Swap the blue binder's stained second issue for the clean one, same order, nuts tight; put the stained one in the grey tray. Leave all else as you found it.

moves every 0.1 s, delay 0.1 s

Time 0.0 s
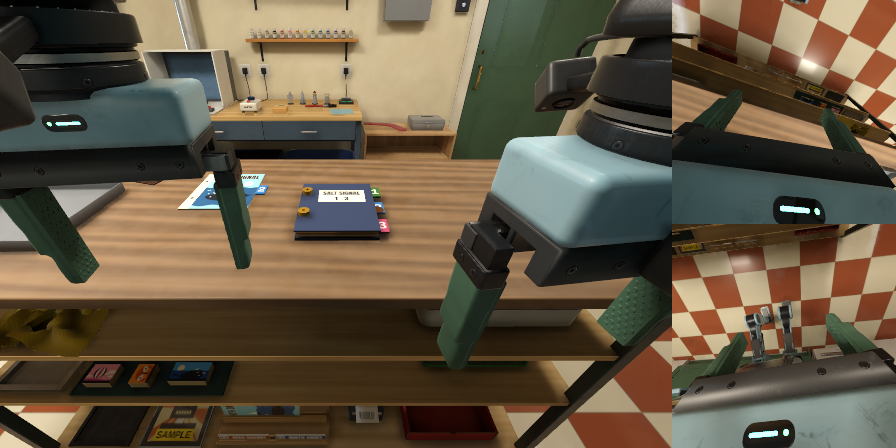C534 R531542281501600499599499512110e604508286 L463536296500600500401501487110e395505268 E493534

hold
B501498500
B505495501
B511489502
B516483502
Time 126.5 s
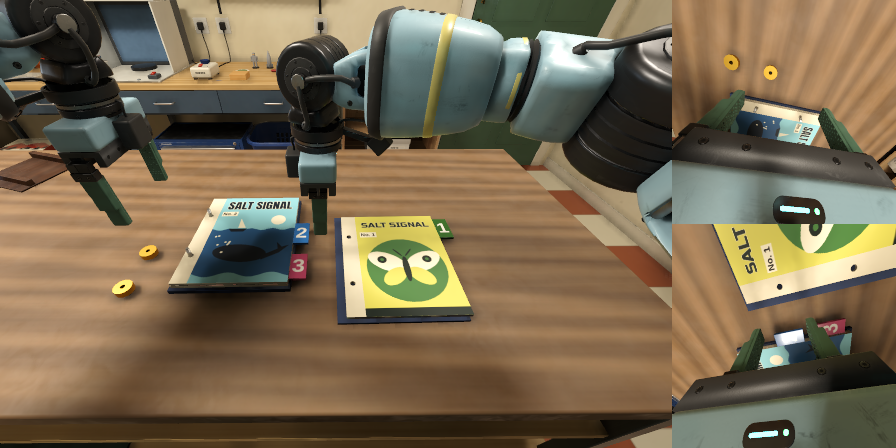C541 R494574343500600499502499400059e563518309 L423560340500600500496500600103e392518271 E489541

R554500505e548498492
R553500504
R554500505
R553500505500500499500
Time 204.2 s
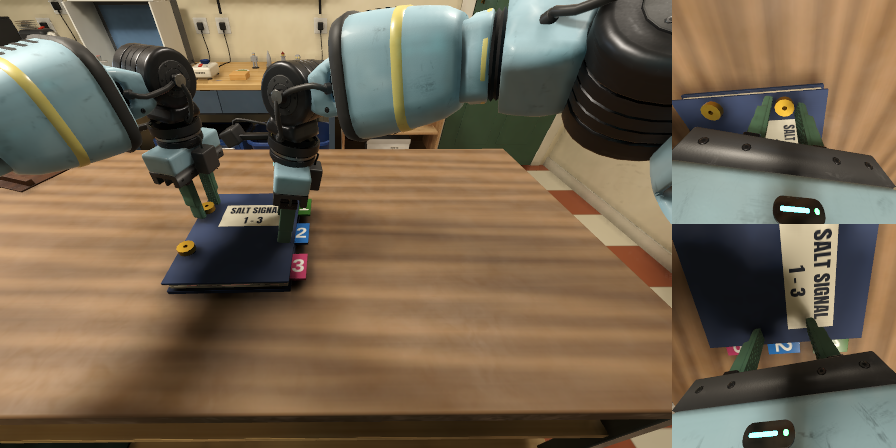C541 R476579343479598497485500599060e551509305 L438575354500600500508500600033e410527283 E489541

L500500500500448500500
L500501500500448500500
L500501500500451500500
L500500500500469500500
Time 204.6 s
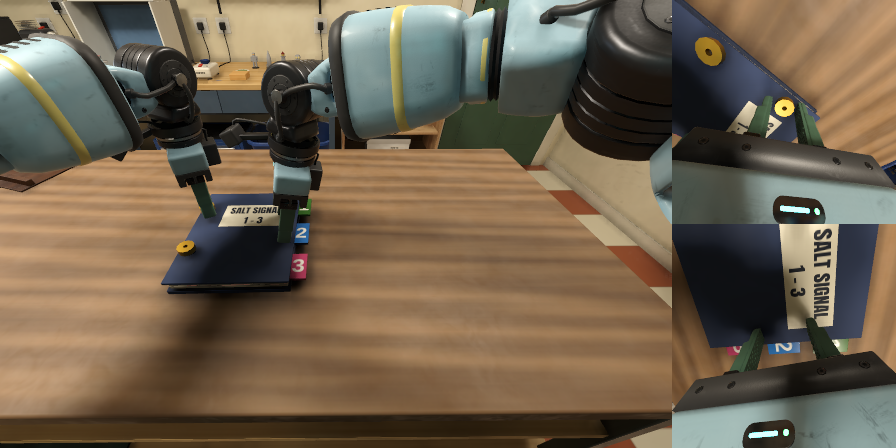C541 R476579343479598497485500599060e551509305 L438575354500600500444500583033e410527283 E489541

L500500501500489500500
hold
L500500500500500500479
L500500500
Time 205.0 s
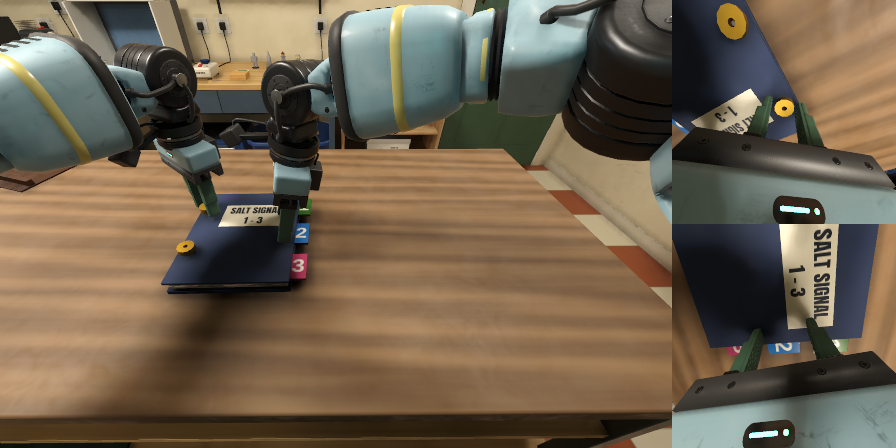C541 R476579343479598497485500599060e551509305 L438575354500600500423500564033e410527283 E489541

hold
hold
L500500500500504500500
L500500500500524500500
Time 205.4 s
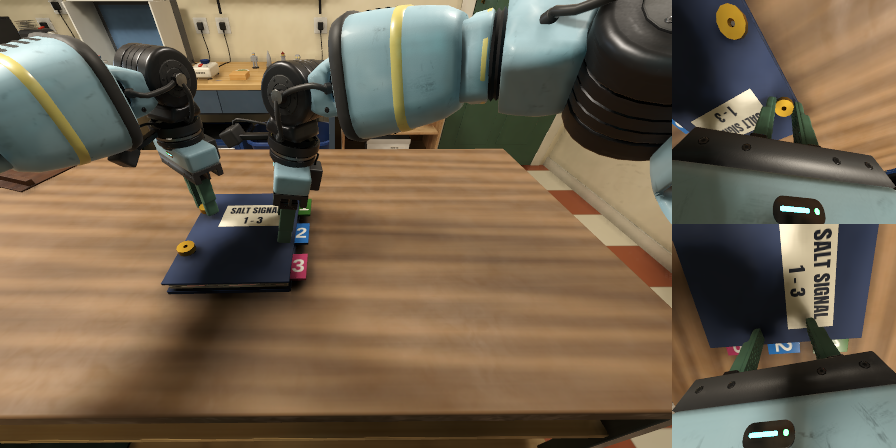C541 R476579343480598496485500599060e551509305 L438575354500600500423500564023e410527283 E489541

L500500500500545500500
L500500500500554500500
L500500500500555500500
L500500500499556500500
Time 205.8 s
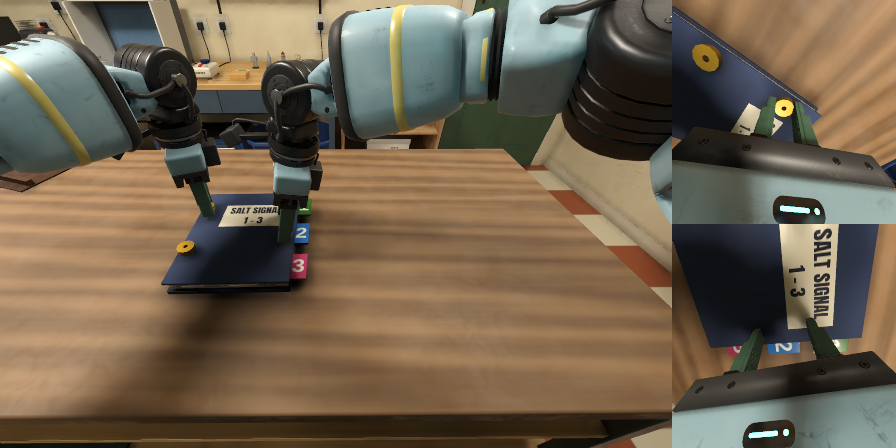C541 R476579343480598496485500599060e551509305 L438575354500600500478500597023e409528283 E489541

L500500500499556500500
L500500500499556500500
L500500500499556500500
L500500500499556500500
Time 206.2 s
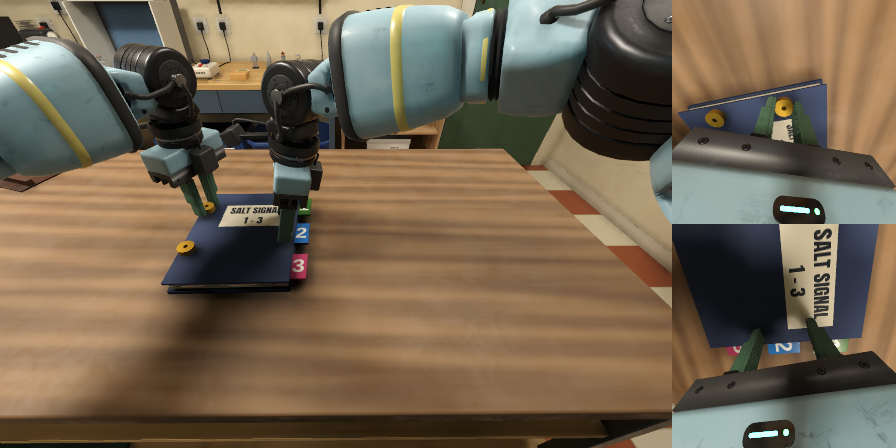C541 R476579343480598496485500599060e551509305 L438575354500600500549500587023e409529283 E489541

L500500500499556500500e501498500
L500500500499556500500
L500500500500557500500
L500500500500556500500
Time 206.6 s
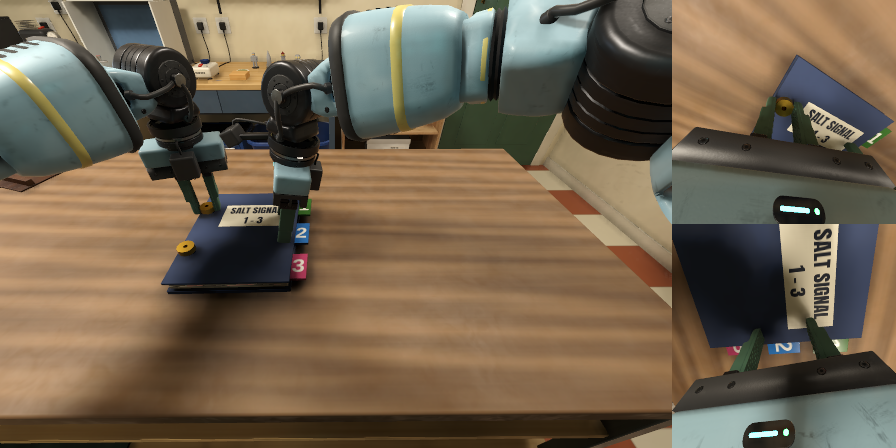C541 R476579343480598496485500599060e551509305 L438575354500600500597500522023e409529283 E489541

L500500500499556500500
L500500500499556500500
L500500500500556500500
L500500500500556500500
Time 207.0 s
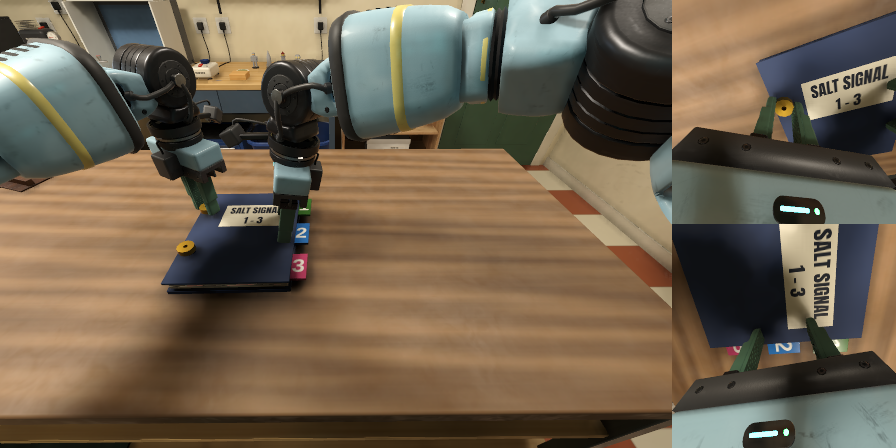C541 R476579343480598496485500599060e551509305 L438575354500600500576500434023e409530283 E489541

L500501500500556500500
L500501500499556500500
L500501500499556500500
L500500500500557500500
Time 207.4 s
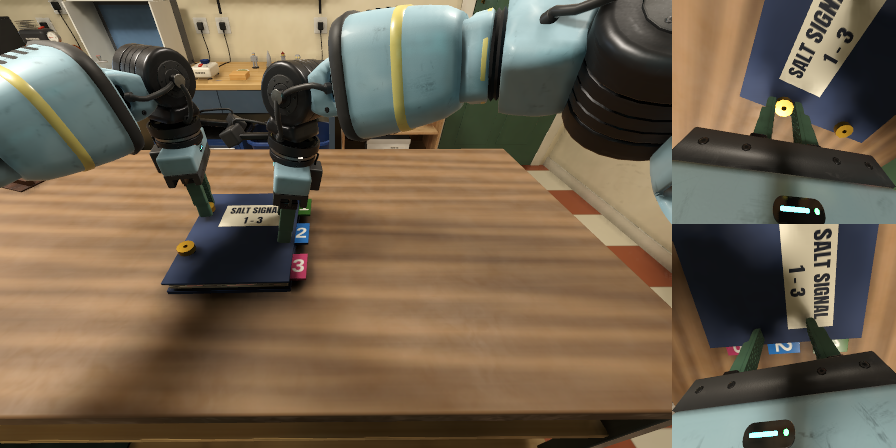C541 R476579343480598496485500599060e551509305 L438575354500600500502500400023e409531283 E489541

L500500500499557500500
L500500500499556500500
L500500500500555500500
L500500500499556500500
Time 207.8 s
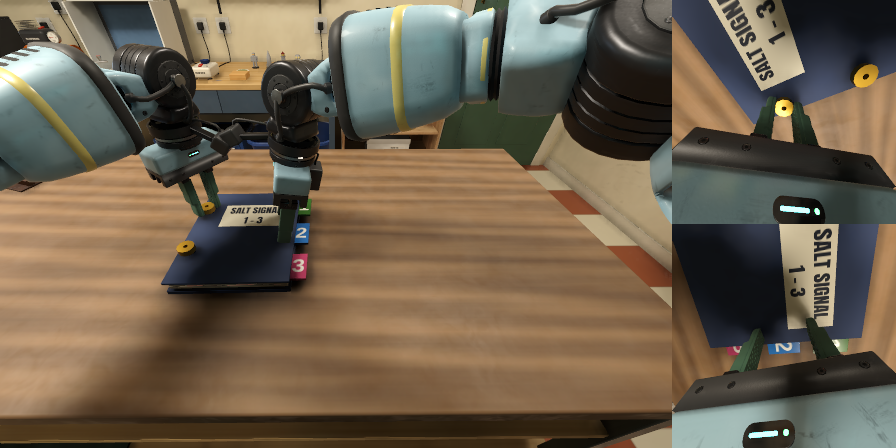C541 R476579343480598496485500599060e551509305 L438575354500600500434500425023e409531283 E489541

L500500500499556501500
L500500500500556501500
L500501500500552500500
L500500500499533500500
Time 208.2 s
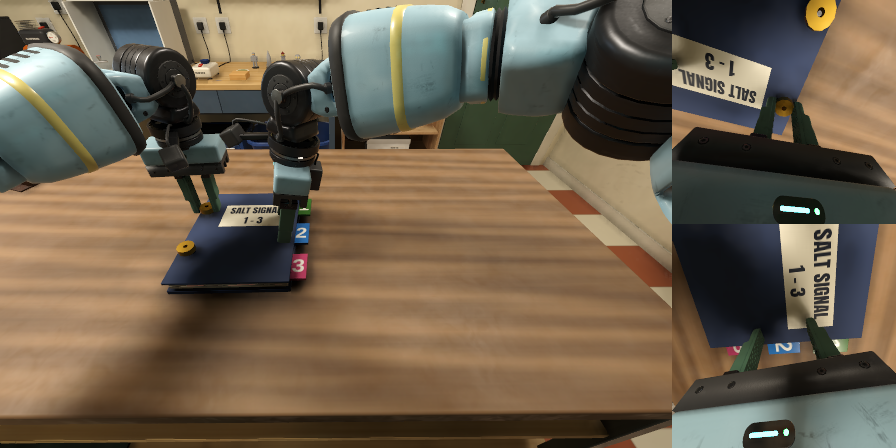C541 R476579343480598496485500599060e551509305 L438575354500600500400500508023e409532283 E489541

L500500500500512500500
hold
hold
L500500500500477500510e501497501
